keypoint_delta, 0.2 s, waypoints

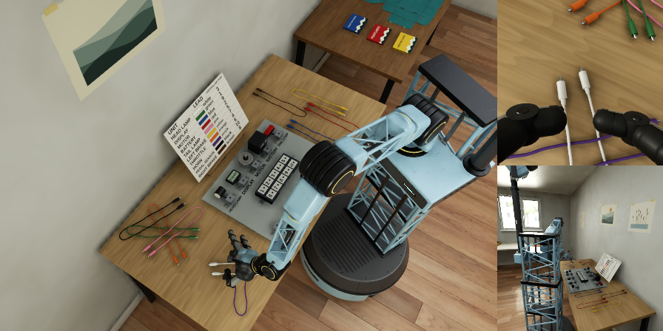R -74 1566 511, -61 76 23, 22 -12 97, 23, tips 0 -24 158, 30 123 159, 0 22 160, -30 123 159. Base. Camera 1657, 0 85 53, 100 0 0

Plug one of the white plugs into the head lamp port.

R506533505489491465471489475t500500500i500502498m500499500r500502498
